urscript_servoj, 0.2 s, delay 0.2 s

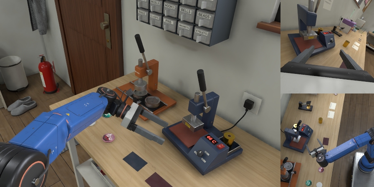R joints -33 12 99 -69 83 -82, 936 66 115, 49 -78 -38, -79 -59 18, 113. Camera 412 -406 779, 54 63 -56, 76 -65 0
servoj([-0.5836, 0.2075, 1.7227, -1.1969, 1.4538, -1.4232])
rq_move(29)

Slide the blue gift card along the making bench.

servoj([-0.5808, 0.0489, 1.8801, -1.1481, 1.1542, -1.5292])
rq_move(124)
